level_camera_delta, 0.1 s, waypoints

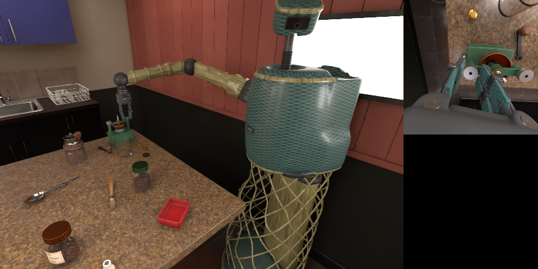R -491 469 1330, 0 100 0, -88 0 -48, 35. Base. Camera 637, 0 41 91, 100 0 0

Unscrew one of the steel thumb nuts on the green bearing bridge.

R501499500500529500500 B500500500
